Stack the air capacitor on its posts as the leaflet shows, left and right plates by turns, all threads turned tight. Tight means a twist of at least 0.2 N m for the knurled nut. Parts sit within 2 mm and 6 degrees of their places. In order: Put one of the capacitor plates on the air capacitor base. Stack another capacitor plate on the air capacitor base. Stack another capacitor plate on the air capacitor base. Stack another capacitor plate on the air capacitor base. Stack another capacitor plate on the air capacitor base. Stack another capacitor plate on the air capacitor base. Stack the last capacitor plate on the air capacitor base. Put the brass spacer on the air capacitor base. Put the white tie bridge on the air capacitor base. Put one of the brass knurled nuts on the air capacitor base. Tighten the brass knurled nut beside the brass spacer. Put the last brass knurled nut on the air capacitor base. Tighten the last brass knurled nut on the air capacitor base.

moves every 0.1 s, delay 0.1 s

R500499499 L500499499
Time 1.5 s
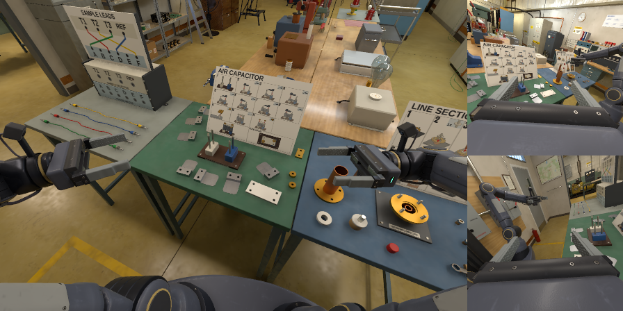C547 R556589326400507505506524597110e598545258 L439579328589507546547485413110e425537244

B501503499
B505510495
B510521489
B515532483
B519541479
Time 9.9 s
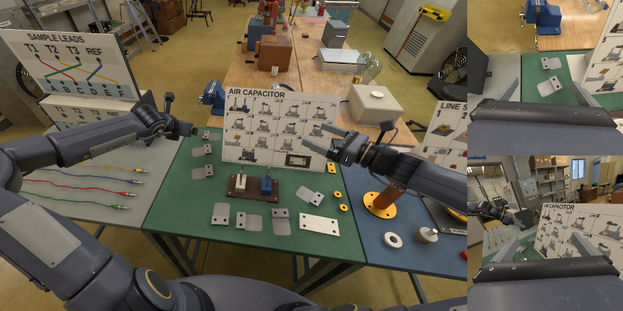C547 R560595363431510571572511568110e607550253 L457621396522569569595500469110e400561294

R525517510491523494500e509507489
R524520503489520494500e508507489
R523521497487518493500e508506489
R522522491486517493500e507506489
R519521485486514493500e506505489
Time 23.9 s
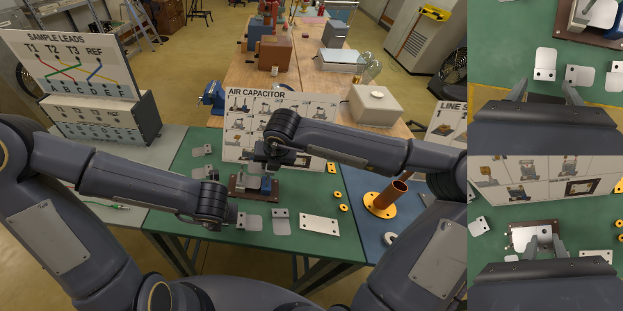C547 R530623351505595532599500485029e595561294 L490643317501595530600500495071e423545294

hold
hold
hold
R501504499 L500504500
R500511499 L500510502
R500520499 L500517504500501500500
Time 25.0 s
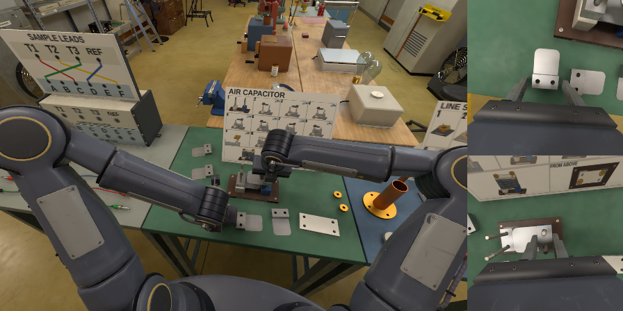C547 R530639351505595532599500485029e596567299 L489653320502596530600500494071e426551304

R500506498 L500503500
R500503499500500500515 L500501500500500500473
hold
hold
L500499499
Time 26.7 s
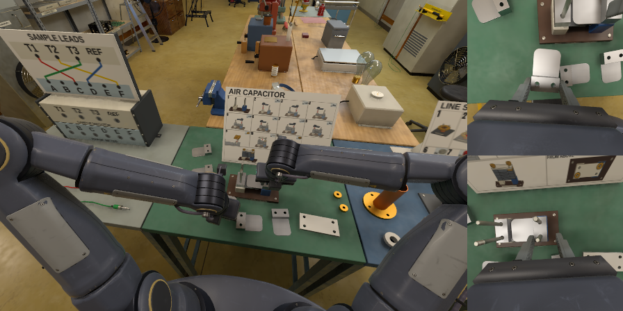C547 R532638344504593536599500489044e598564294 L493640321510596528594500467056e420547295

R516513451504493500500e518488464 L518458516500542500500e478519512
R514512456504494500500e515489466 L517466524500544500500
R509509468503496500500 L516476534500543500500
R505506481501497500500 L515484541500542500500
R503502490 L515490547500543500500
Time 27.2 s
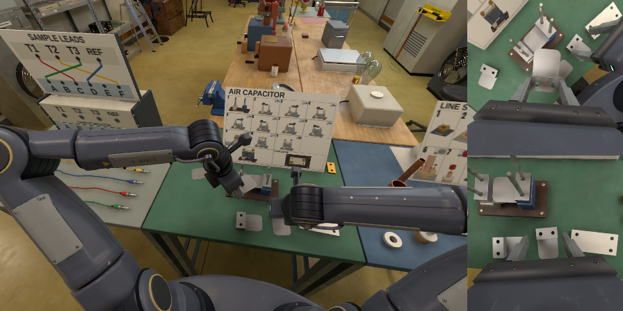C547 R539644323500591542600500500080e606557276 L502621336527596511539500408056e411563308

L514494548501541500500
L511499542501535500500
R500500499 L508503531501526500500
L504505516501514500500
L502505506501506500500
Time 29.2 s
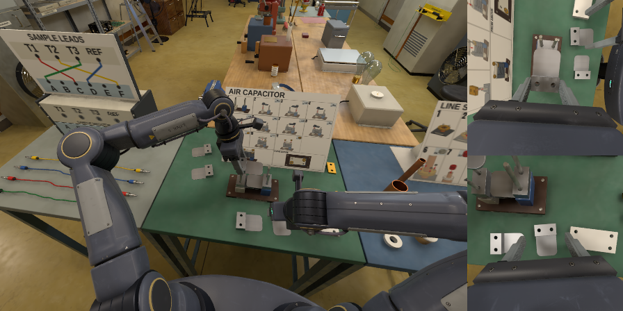C547 R539644322500591542600500501080e606557274 L507625354529596496486500401056e419580326

hold
hold
L500507499
L500516499
L499527499
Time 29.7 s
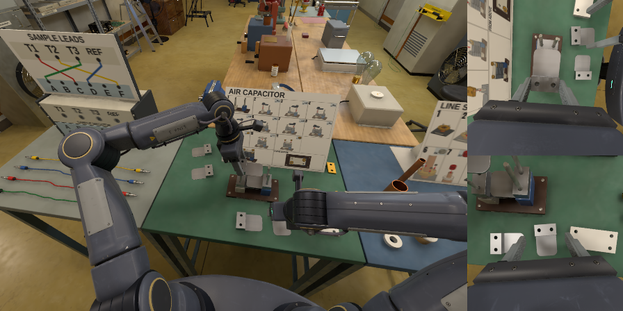C547 R539644322500591542600500501080e606557274 L508629354529596496486500401056e419581327

L499531499e496518506
L500528499
L500518499
L500509499
L499504499500500500514
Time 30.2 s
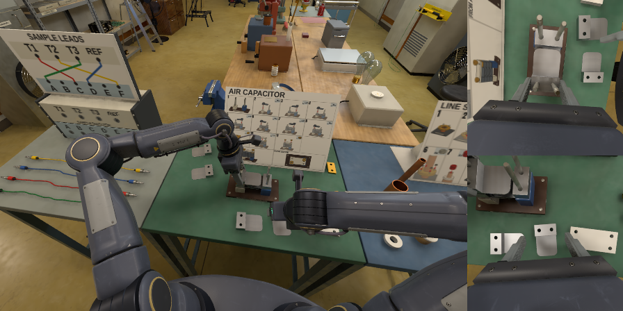C547 R539644322500591542600500501080e606556274 L507641354529596496486500401056e418587328

hold
hold
hold
hold
hold
L500492499500499499500
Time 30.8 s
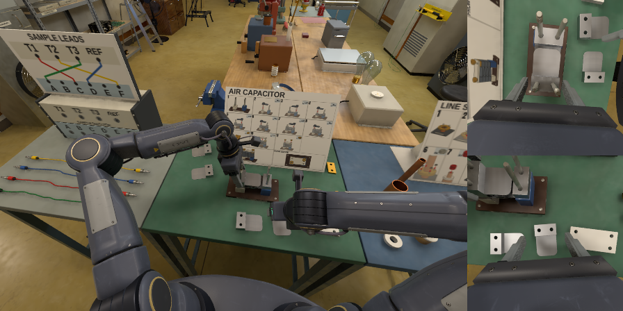C547 R539644322500591542600500501080e606556274 L507641354529596496486500401070e418587328

L497484499500496499500
L490481499500487500500
L483483498500477500500
L475489498501466499500
L469496498501459499484
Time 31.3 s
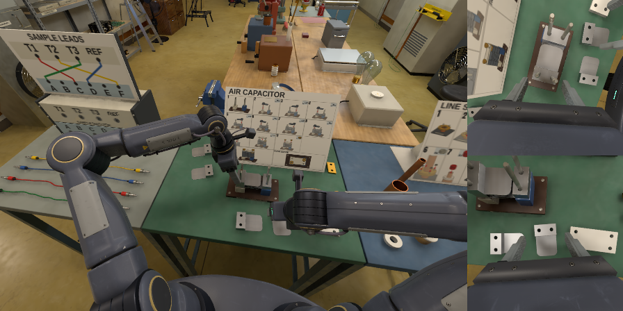C547 R539644322500591542600500501080e606556274 L502634354530595503510500400070e414581324

L467501499500456499500e480472466
L468502502500454499500e488472468
L472505507501455499500e497474474
L474507511501455499500e506476481
L478510516501455499500e512481493
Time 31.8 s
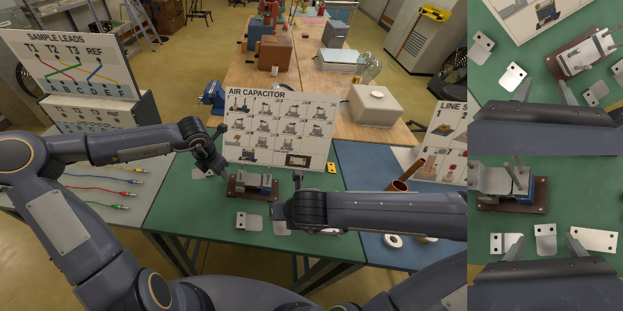C547 R539644322500591542600500501080e606556275 L485636357518595527583500444054e407564305

L481512520501456500500e517488504
L484513522501458500500e519495511
L486512520502462500500e518500514
L490509515502472500500
L493505509501482500500
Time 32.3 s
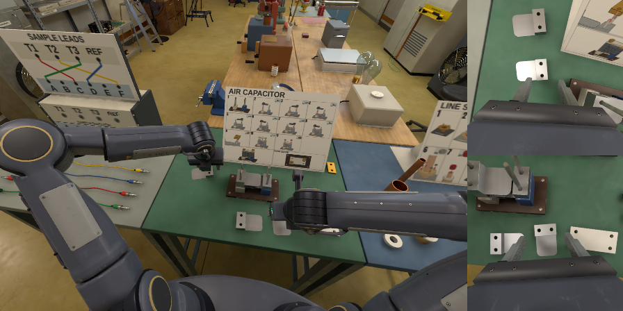C547 R539644322500591542600500500080e606557274 L478642366498594534600500506054e414561309

L496502504
L499500500500498500500
hold
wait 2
L500504501
L499510503
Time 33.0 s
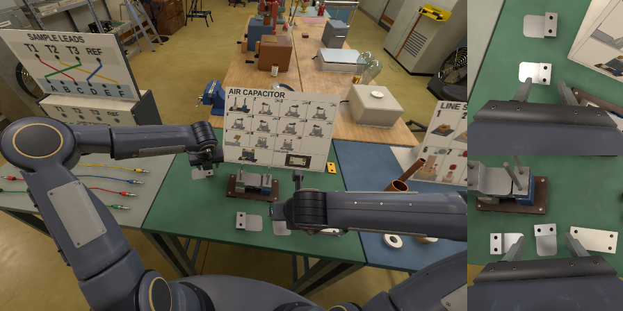C547 R539644322500591542600500501080e606557275 L476644369494594534599500517054e416562311

L498517506
L498520507
L499519507
L499515505
L499510503
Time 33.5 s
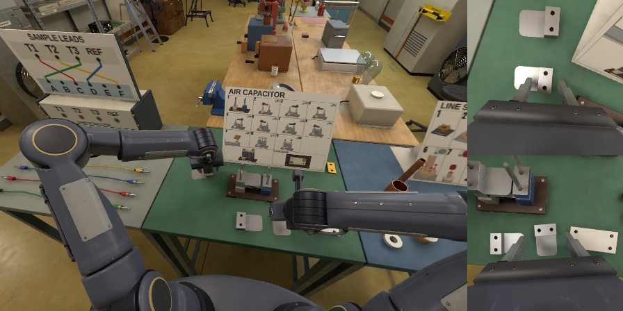C547 R539644322500591542600500500080e606557274 L476652372494594534599500517054e417566315

L500507502500500500464
hold
hold
hold
hold
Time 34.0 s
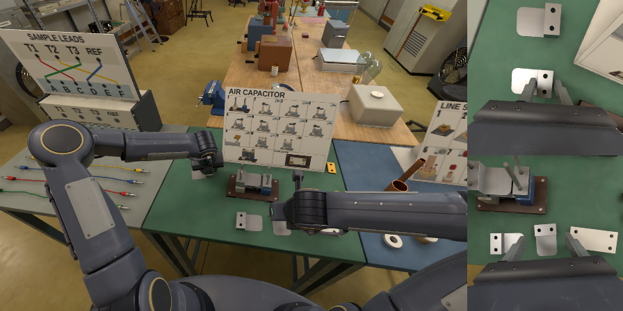C547 R539644322500591542600500501080e606557274 L476655373494594534599500517031e417568317

hold
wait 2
R504493494 L502490498
R508486487498500500500 L505480497501501500500
R513478480497500500500e507490457 L512470494501502500500
R516474476496500500500e512496452 L517466492500503500500
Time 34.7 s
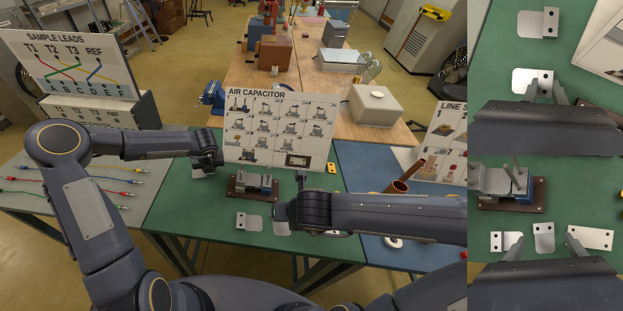C547 R542640319500591540600500501080e608553264 L477650372495594534599500516029e418565315

R520470472495500500500e522509455 L523461490500505500500
R520468470494500500500e531525468 L529457488500506500500
R521467470494500500500e533533477 L535454486500507500500
R517474476496500500500 L539454484500508500500
R511483484497500500500 L542457482500508500500
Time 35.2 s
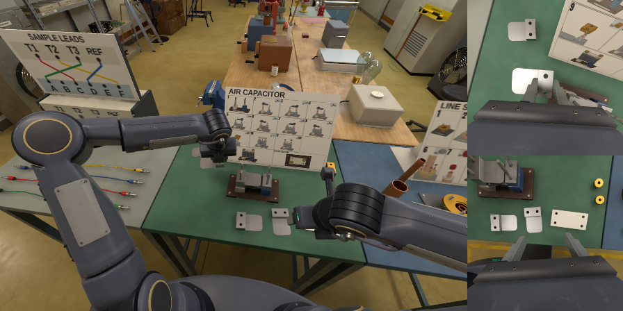C547 R551626306500594533600500501080e619561249 L489631368498594535600500507029e423559313

R504492492 L544468481500508500500e526497509
L548479480500508500500e531502514
L552492479500508500500
R500500500 L554500477500508500500
L548508479500507500500
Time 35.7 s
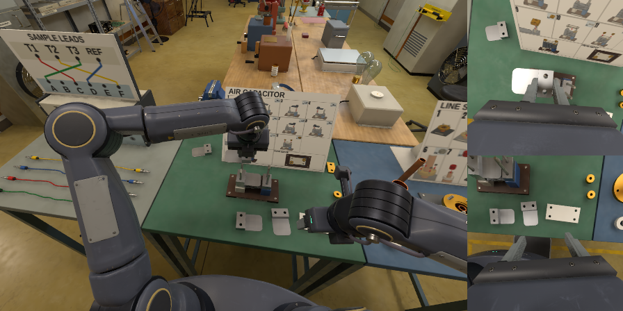C547 R553621302500595531600500501080e622566247 L514616358502594534600500493029e437557317

L536511484500505500500
L519511491
L507508496500501499500
L501504499
L499501499
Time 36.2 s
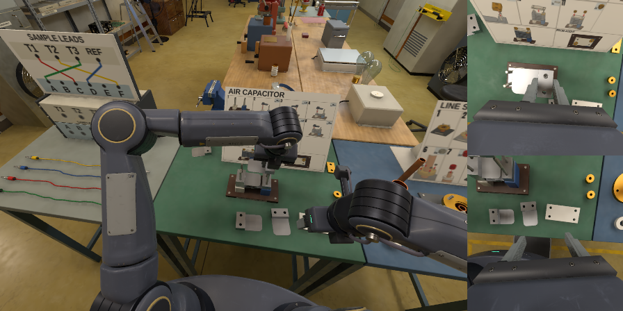C547 R553621302500595531600500501080e622566247 L530622352505594534599500485029e450560321

hold
hold
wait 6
R498500499 L498499499
hold
hold
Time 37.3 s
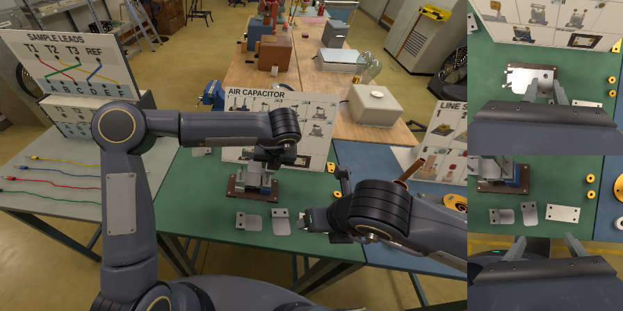C547 R553621302500595531600500501080e622566247 L530622352505594534599500485029e449560321

R499499499
hold
L499500500
hold
L499502500
L499504499
L499506499
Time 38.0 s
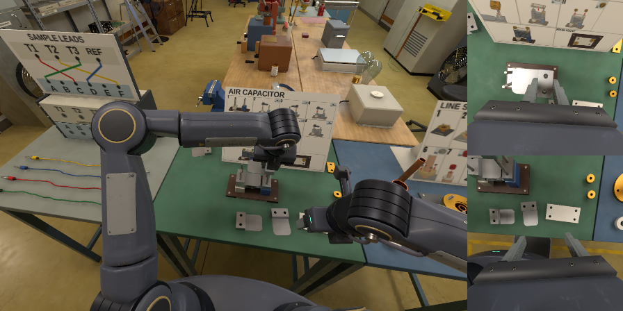C547 R553621302500595531600500501080e622566247 L530623352505594534599500485029e449560322

L499505499
L499503499
hold
hold
L500500499
L500505499
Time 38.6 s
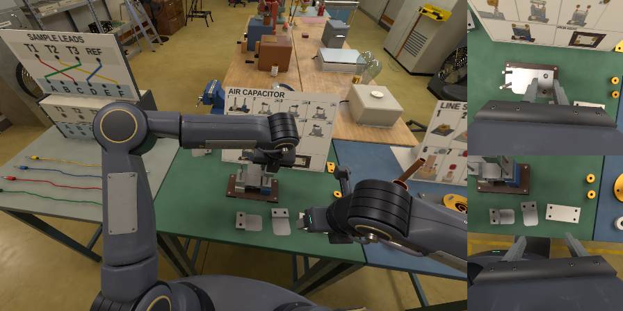C547 R553621302500595531600500501080e622566247 L530625352505594534599500485029e449561322

L499513499
L498523499e501510509
L499528499
L499525499
L499517499
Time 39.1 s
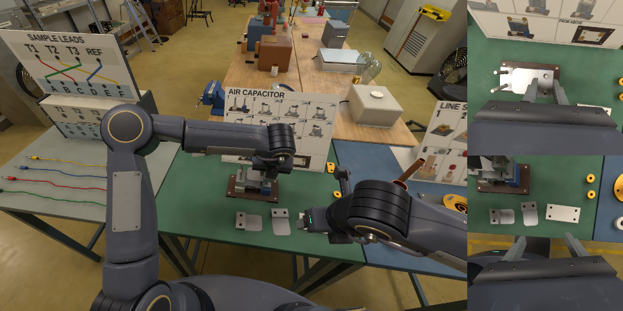C547 R553622302500595531600500501080e622566247 L530634352505594534599500485029e450564325

L499508499
L499503499500500500515
hold
hold
hold
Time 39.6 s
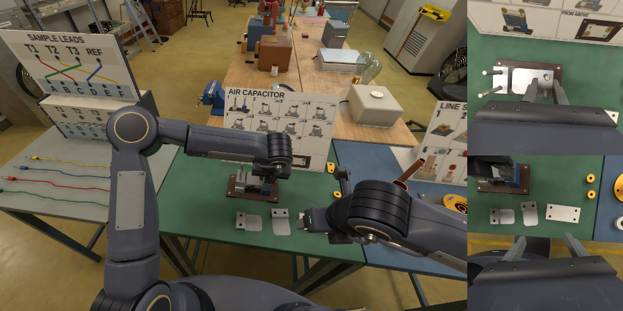C547 R553622302500595531600500501080e622566247 L530639352505594534599500485029e451566326

hold
hold
hold
hold
L499492500
R499500500 L499482500
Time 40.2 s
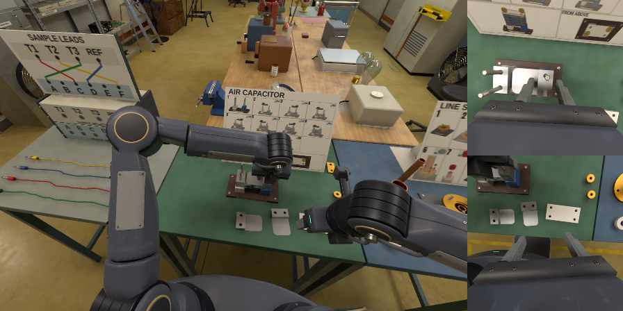C547 R553622302500595531600500501080e622566247 L530639352505594533599500485044e451566326

R496505505 L498471500
R491511511 L495464502500499500500
R486518516e476473508 L489469507500498500500
R484522521e466465509 L484476511501497500500
R484523523e463466515 L481482513501497500510
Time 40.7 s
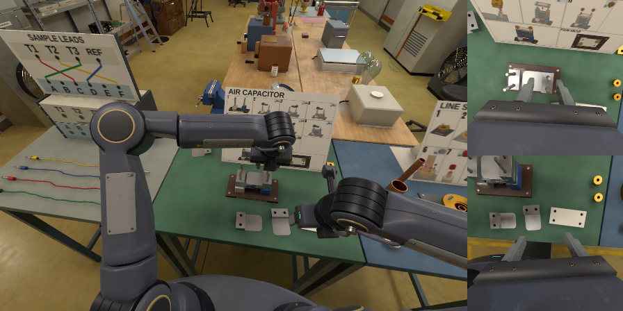C547 R549627308500595530600500501080e617559249 L527624354504594534599500487044e448561322

R484523523e470477526 L477485516501496500500
R484523523e486498543 L472489520500495500500
R483524524e498515555 L469493523500494500500
R485521520e497514547 L465497527501494500500
R488517515e493509534 L458502531501493500500
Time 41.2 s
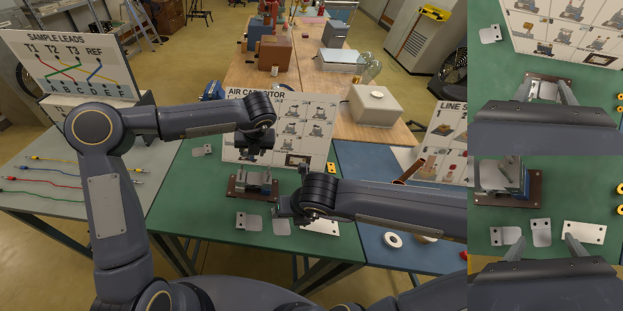C547 R541640320500595530600500501080e606552266 L514618364502594535600500495054e440559319

R493509508 L454508533501492500500
L453515534501491500500
R499500500 L453520535502491500500e479512502
L454522534502492500500e481514504
L455523533501492500500e484515505
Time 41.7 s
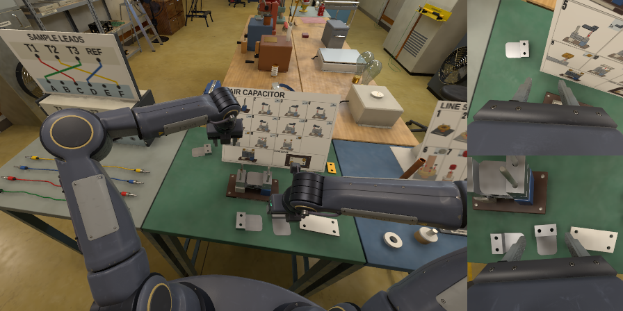C547 R539643323500595531600500501080e604555275 L488626384496593537599500511054e426563318

L457523533501492500500e487515506
L465525528501494501500e491517509
L476526523501496501500
L488525515
L495520510501499500500
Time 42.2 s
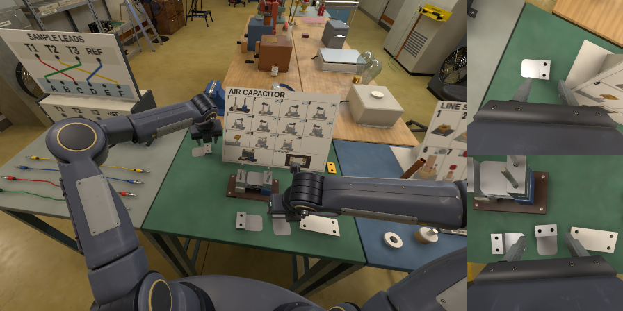C547 R539643323500595531600500501080e604555275 L472640397492593536598500521054e422571322

L498512504
hold
L500500499
L501499499
hold
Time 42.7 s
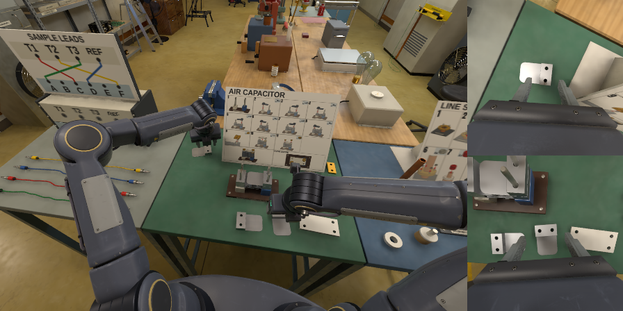C547 R539643323500595531600500501080e604555275 L472643399492593537598500521054e422573323

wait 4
R501499499
L501498499
hold
hold
hold
